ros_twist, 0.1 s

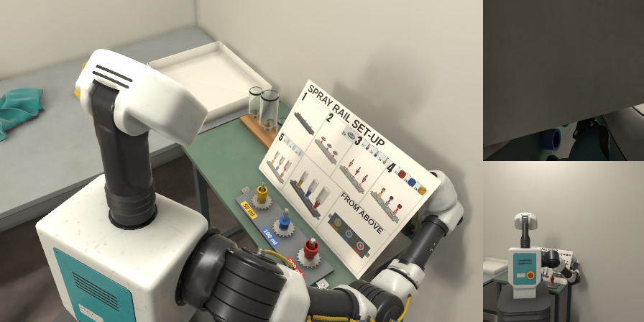R 609 -305 808, 59 7 -81, -4 100 5, 27, tips 15 18 124, 15 76 126, 6 43 74, -10 40 66, -22 39 59. Base. Camera -170 -297 1631, 61 32 -72, 47 -88 0

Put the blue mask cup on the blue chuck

twist: {linear: {x: 0.000, y: 0.003, z: -0.016}, angular: {x: 0.00, y: 0.00, z: 0.00}}
gripper: {position: 0.027}
thumb: {thumb_x: 0.000, thumb_y: 0.000, thumb_z: 0.000}
index: {index_x: 0.000, index_y: 0.000, index_z: 0.000}
middle: {middle_x: 0.000, middle_y: 0.000, middle_z: 0.000}
ring: {ring_x: 0.000, ring_y: 0.000, ring_z: 0.000}
little: {little_x: 0.000, little_y: 0.000, little_z: 0.000}
cmd_vel: {linear: {x: 0.000, y: 0.000}, angular: {z: 0.00}}
